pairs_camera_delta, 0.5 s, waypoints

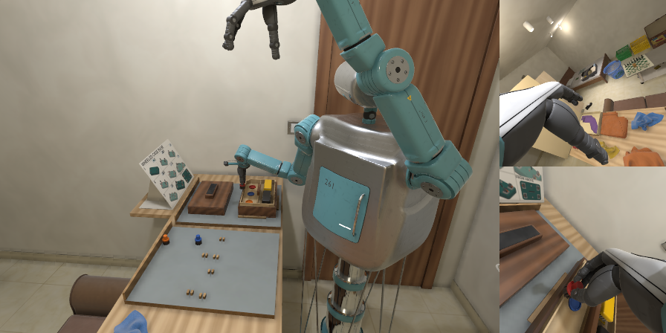R -38 80 1612, 2 93 38, 5 -38 92, 10, tips 16 31 125, 24 57 126, 7 56 126. L 7 -241 619, -16 94 29, 83 -3 56, 96, tips 15 12 123, 21 -106 124, 4 -106 125. Base. Camera 847, -1 -92 -39

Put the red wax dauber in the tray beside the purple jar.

R: position x=+52 y=-35 z=+81 rotation rx=+0.5 ry=+16.0 rz=+6.5 grip=-10 thumb thumb_x=+1 thumb_y=+7 thumb_z=-2 index index_x=-1 index_y=-5 index_z=-2 middle middle_x=+0 middle_y=-4 middle_z=-2 | L: position x=+1 y=+0 z=+0 rotation rx=+0.0 ry=+0.1 rz=-0.4 | base forward=+0 left=+0 turn_left=+0.0
